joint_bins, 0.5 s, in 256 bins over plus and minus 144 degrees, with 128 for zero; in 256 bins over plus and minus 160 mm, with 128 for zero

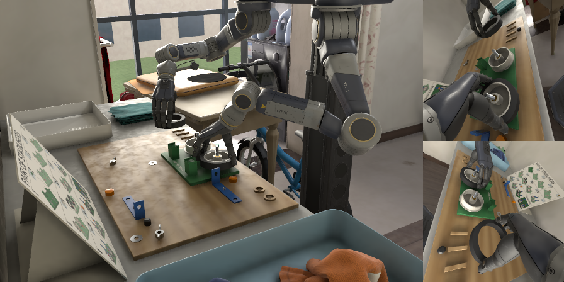R joints 79 63 -95 105 85 -62 -39, 416 -223 101, 0 0 -100, 50 87 0, 96, tips 16 -12 123, 21 109 123, 4 107 124, -12 102 122, -28 101 104. L joints 66 38 -98 112 48 -68 -17, 381 74 55, -1 2 -100, -50 87 2, 96, tips 14 13 123, 22 -109 123, 4 -105 126, -13 -98 122, -28 -99 105. Torso joints 599. Base. Camera 876 1076 555, -40 -84 -37, -90 44 -3

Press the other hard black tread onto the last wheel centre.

130 131 131 135 129 125 134 240 128 128 128 128 128 128 128 128 128 128 128 128 128 128 128 128 128 128 128 128 128 128 240 128 128 128 128 128 128 128 128 128 128 128 128 128 128 128 129 128 128 128
